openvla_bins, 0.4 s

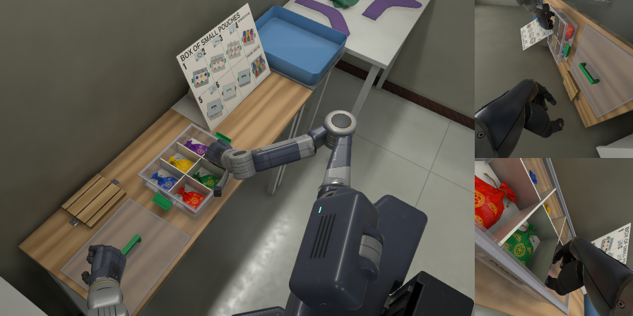R -53 11 1303, 17 18 97, -82 -51 24, 16, tips 16 25 124, 15 68 126, 6 44 74, -10 40 66, -21 39 60. L -331 247 894, -75 11 65, -40 71 -58, 18, tips 15 -24 124, 15 -70 125, 6 -43 74, -10 -40 66, -21 -39 60. Base. Camera 1086, 9 -60 -79

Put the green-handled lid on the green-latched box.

131 108 103 129 125 122 43 127 128 129 128 128 128 128 128 128 128 128 128 128 128 128 134 115 143 121 132 73 49 128 129 129 128 126 128 128 128 128 128 128 128 128 128 128 128 128 128
